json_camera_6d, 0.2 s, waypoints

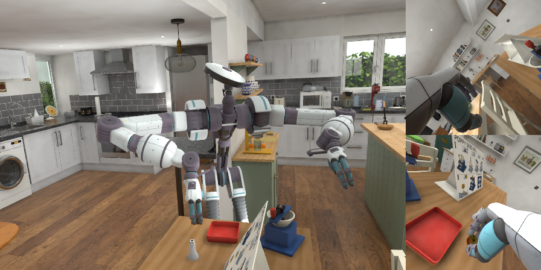R -22 361 1270, 10 98 17, -9 18 -98, 20, tips 22 37 153, 34 77 155, 8 78 154. L 575 194 1177, 22 90 -37, 31 30 90, 45, tips 21 -25 153, 33 -91 154, 9 -90 154. Base. Camera 691, -5 -98 -20
{"right": {"position": [-0.022, 0.361, 1.270], "rotation": [0.991, -0.086, -0.107, -0.090, 0.180, -0.980], "gripper": 0.020, "thumb": [0.022, 0.037, 0.153], "index": [0.034, 0.077, 0.155], "middle": [0.008, 0.078, 0.154]}, "left": {"position": [0.575, 0.194, 1.177], "rotation": [-0.926, 0.315, 0.210, 0.306, 0.296, 0.905], "gripper": 0.045, "thumb": [0.021, -0.025, 0.153], "index": [0.033, -0.091, 0.154], "middle": [0.009, -0.090, 0.154]}, "base": [0.000, 0.000, 0.000]}

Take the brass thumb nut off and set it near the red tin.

{"right": {"position": [-0.047, 0.412, 1.288], "rotation": [0.985, -0.018, -0.173, -0.165, 0.213, -0.963], "gripper": 0.006, "thumb": [0.023, 0.055, 0.148], "index": [0.032, 0.070, 0.152], "middle": [0.008, 0.069, 0.151]}, "left": {"position": [0.574, 0.194, 1.177], "rotation": [-0.928, 0.312, 0.204, 0.301, 0.303, 0.904], "gripper": 0.046, "thumb": [0.021, -0.025, 0.153], "index": [0.034, -0.090, 0.154], "middle": [0.009, -0.091, 0.154]}, "base": [0.000, 0.000, 0.000]}
